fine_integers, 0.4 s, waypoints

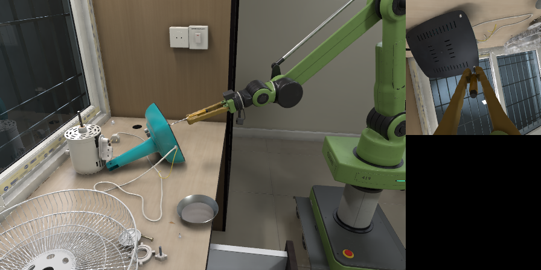R 343 -809 191, 30 -90 -31, 95 32 -1, 10. Camera 1252 -644 606, -88 -12 -46, -13 99 0
34250,-80862,19086,11519,16082,-8479,955

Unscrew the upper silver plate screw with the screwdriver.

34742,-80673,19180,16052,10315,-3399,7
